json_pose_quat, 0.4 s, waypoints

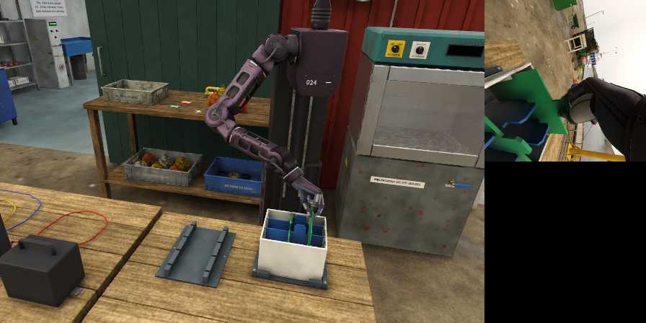R 447 -87 1002, 51 -1 -86, 23 97 12, 0, tips 12 36 104, 20 46 105, 5 46 105, -8 33 51, -17 32 46. Base. Camera 1254 -410 1570, -90 11 -43, 11 99 4
{"arm": {"position": [0.447, -0.087, 1.002], "rotation": [0.263, 0.125, 0.956, 0.028], "gripper": 0.000, "thumb": [0.012, 0.036, 0.104], "index": [0.020, 0.046, 0.105], "middle": [0.005, 0.046, 0.105], "ring": [-0.008, 0.033, 0.051], "little": [-0.017, 0.032, 0.046]}, "base": [0.000, 0.000, 0.000]}

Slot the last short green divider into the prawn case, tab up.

{"arm": {"position": [0.446, -0.087, 0.957], "rotation": [0.261, 0.125, 0.957, 0.026], "thumb": [0.020, 0.073, 0.079], "index": [0.016, 0.026, 0.095], "middle": [0.004, 0.027, 0.093], "little": [-0.016, 0.032, 0.045]}}
